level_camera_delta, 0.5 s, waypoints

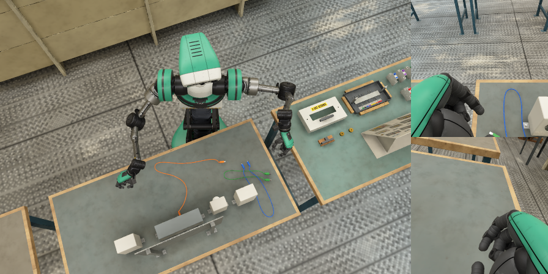R -490 1857 406, 2 91 -41, -100 0 -5, 7, tips 17 31 106, 18 63 108, 7 43 74, -10 40 66, -21 39 60. L 371 1598 545, -40 87 -29, -69 -8 72, 19, tips 15 -22 125, 15 -68 126, 6 -44 74, -10 -40 67, -21 -39 60. Base. Camera 1948, -1 93 37, 100 1 0

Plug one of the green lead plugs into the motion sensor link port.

R500500500500500500501t500499500i500500500m500500500r500500500l500500499 L553619442511549499494t500495499i500501500m500500501r501500500l500499500 B500500500
